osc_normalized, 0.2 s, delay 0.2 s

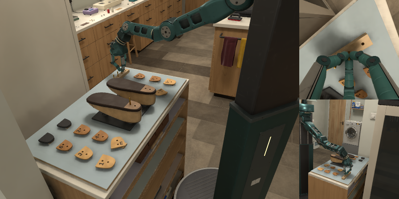R 597 335 61, 0 0 -100, -41 -91 0, 3, tips 0 -10 153, 8 5 154, -9 5 154. Base. Camera -594 615 664, 77 -29 -57, -38 -92 -5

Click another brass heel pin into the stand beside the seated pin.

[0.001, -0.001, 0.068, 0.000, 0.000, 0.000, 1.00, 0.000, 0.000, 0.000, 0.005, 0.006, 0.001, -0.006, 0.006, -0.005, 0.000, 0.000, 0.000]
